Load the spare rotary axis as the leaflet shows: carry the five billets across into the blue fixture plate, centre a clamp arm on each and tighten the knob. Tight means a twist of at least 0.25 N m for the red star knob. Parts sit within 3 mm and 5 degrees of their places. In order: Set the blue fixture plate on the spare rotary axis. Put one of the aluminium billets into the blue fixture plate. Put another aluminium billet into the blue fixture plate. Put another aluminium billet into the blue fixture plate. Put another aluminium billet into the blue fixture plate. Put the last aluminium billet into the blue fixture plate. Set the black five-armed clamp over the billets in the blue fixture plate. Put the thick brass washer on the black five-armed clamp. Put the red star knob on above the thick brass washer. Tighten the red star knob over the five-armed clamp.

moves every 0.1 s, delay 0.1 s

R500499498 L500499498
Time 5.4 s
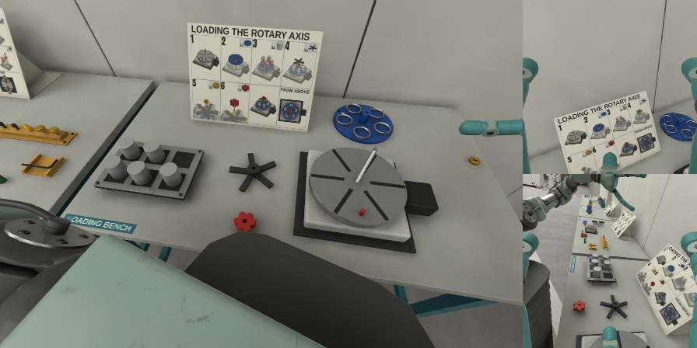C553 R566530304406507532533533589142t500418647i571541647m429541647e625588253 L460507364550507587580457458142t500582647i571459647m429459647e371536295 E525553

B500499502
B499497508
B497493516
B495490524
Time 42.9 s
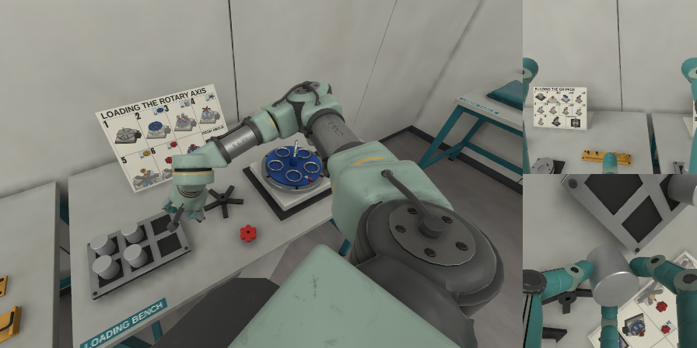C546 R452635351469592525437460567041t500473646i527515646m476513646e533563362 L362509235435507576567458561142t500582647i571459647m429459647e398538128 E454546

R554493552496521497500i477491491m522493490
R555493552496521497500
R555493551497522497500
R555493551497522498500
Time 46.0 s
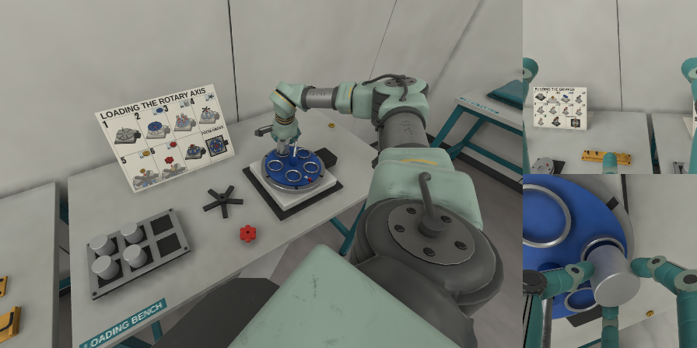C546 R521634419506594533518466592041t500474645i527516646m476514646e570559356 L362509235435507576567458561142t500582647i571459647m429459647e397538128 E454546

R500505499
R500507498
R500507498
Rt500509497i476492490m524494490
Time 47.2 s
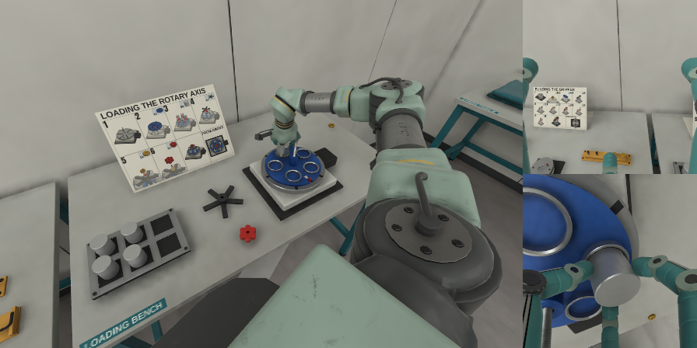C546 R520637419506594533518466592045t500473646i529517646m474515647e569560356 L362509235435507576567458561142t500582647i571459647m429459647e397538128 E454546

R500496499t500496500i503502500m497502500
R498486496500500500500t500487501i509505500m489506500
R494474492500502502500i506504500m490505500
R480468480499504505500m493503500
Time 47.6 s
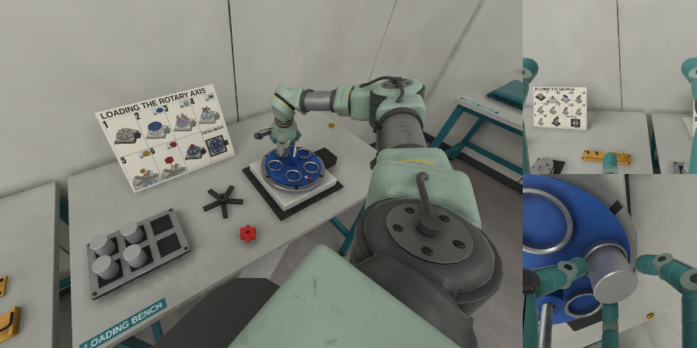C546 R520635418507594533517466592059t500464646i534520647m468519647e569559356 L362509235435507576567458561142t500582647i571459647m429459647e397538128 E454546

R466469467498505508500
R454479455497506509500t500498500
R448489450497506510500t500499500
R445497448497506511500
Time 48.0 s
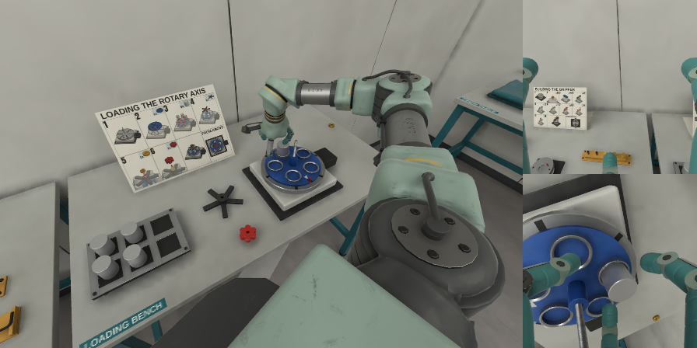C546 R505626404499595531527471592067t500458647i536521646m464521647e569557357 L362509235435507576567458561142t500582647i571459647m429459647e397538128 E454546

R445500447496507511500
R446502447495507511500
R445501447495507511500
R445502447495506511500
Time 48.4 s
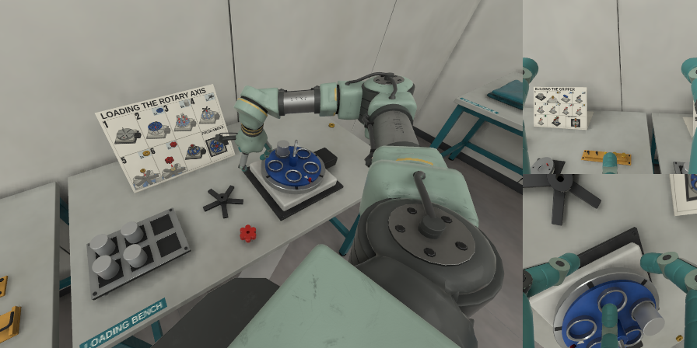C546 R488626388490596527537478590067t500458647i536521646m464521647e564558358 L362509235435507576567458561142t500582647i571459647m429459647e398538128 E454546

R445502447495506511500
R446502447495506511500e461510507
R446501447495507511500
R445501448495507511500
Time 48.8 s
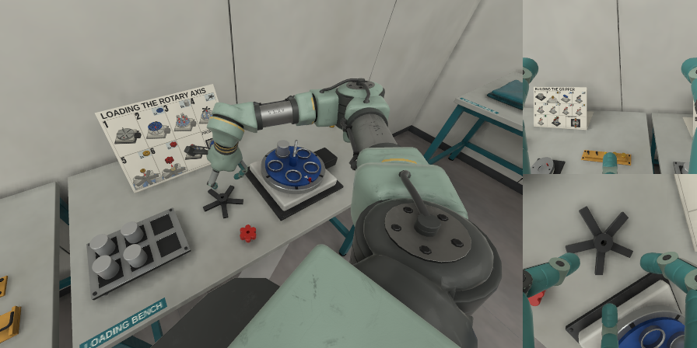C546 R468627369479595523546489588068t500458647i536521646m464521647e552562361 L362509235435507576567457561142t500582647i571459647m429459647e398538128 E454546

R445501448494507511500
R445502448494506511500
R446502447494506510500
R446501448494506510500
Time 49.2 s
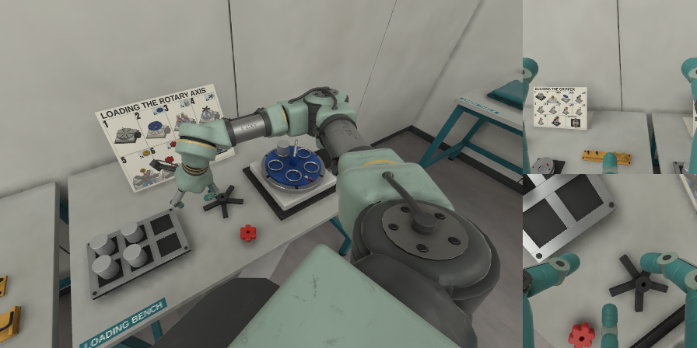C546 R446628349468593518555502584068t500458647i536521646m464521647e531569361 L362509235435507576567457561142t500582647i571459647m429459647e398538128 E454546

R446502447494506510500
R446502448494506511500
R447503449494506510500
R453508455494506509500
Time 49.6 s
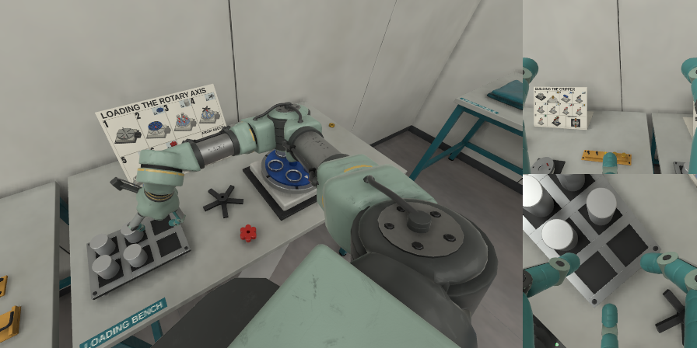C546 R429629332460590515559514579068t500458647i536521646m464521647e517574358 L362509235435507576567457561142t500582647i571459647m429459647e398538128 E454546

R461514462495505508500
R475520475496503506500
R487521486
R496515494
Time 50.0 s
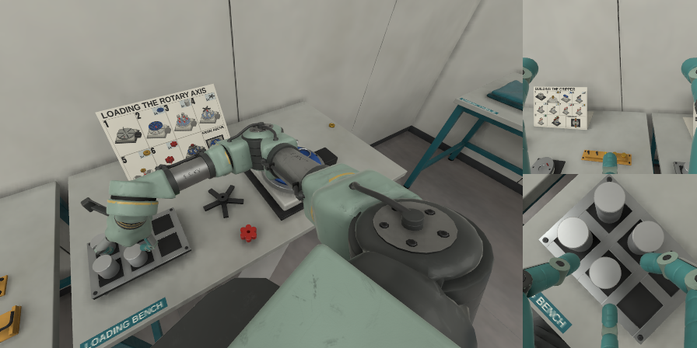C546 R416634320453588512562523575068t500458647i536521646m464521647e504582352 L362509235435507576567457561142t500582647i571459647m429459647e399538129 E454546

hold
hold
hold
hold
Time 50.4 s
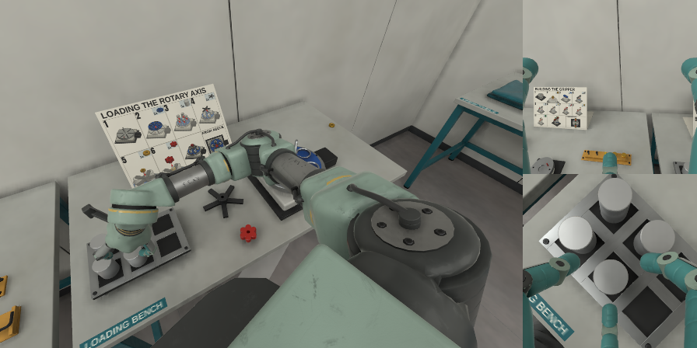C546 R415638319453587511562524575068t500458647i536521646m464521647e502586350 L363509235435507576567458561142t500582647i571459647m429459647e398538128 E454546

hold
R502499501
R502499502
hold
hold
